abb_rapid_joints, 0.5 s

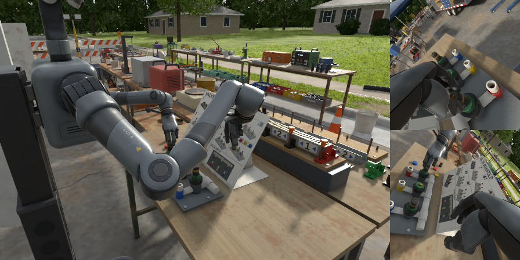R joints 17 55 1 111 87 -88 -35, 524 -300 276, 0 0 -100, 42 91 0, 37, tips 16 20 123, 26 74 124, 6 74 125, -13 40 66. L joints 28 49 -40 116 82 -72 -47, 452 80 140, 1 0 -100, 15 99 0, 18, tips 18 -30 123, 25 -64 124, 6 -65 124, -14 -43 56. Torso joints 769. Base. Camera -13 -903 665, 49 78 -39, 85 -53 0
T_ROB_R: MoveAbsJ [16.8,55.5,1.0,111.0,86.8,-88.2,-35.3], vmax, fine, tool0;
T_ROB_R: g_MoveTo 37.4;
T_ROB_R: Set_thumb [16.4,19.9,123.4];
T_ROB_R: Set_index [26.0,73.6,124.3];
T_ROB_R: Set_middle [5.6,74.0,124.8];
T_ROB_R: Set_ring [-13.1,40.3,66.4];
T_ROB_L: MoveAbsJ [27.7,48.9,-40.5,116.2,81.6,-71.7,-46.7], vmax, fine, tool0;
T_ROB_L: g_MoveTo 18.5;
T_ROB_L: Set_thumb [17.6,-29.7,123.1];
T_ROB_L: Set_index [25.1,-64.3,124.2];
T_ROB_L: Set_middle [5.6,-65.0,124.1];
T_ROB_L: Set_ring [-13.6,-43.2,56.0];
Set_torso [768.6];
Set_base [0.0,0.0,0.0];

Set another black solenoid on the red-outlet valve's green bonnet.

T_ROB_R: MoveAbsJ [17.0,55.4,0.8,111.1,86.8,-88.2,-35.1], vmax, fine, tool0;
T_ROB_R: g_MoveTo 37.6;
T_ROB_R: Set_thumb [15.6,19.8,123.3];
T_ROB_R: Set_index [26.0,74.0,125.1];
T_ROB_R: Set_middle [5.6,73.9,124.8];
T_ROB_R: Set_ring [-13.2,40.6,66.4];
T_ROB_L: MoveAbsJ [44.2,39.8,-48.4,98.1,96.5,-97.3,-89.9], vmax, fine, tool0;
T_ROB_L: g_MoveTo 3.7;
T_ROB_L: Set_thumb [19.9,-57.3,112.2];
T_ROB_L: Set_index [24.0,-49.5,119.1];
T_ROB_L: Set_middle [5.6,-49.9,117.5];
T_ROB_L: Set_ring [-13.5,-43.3,56.0];
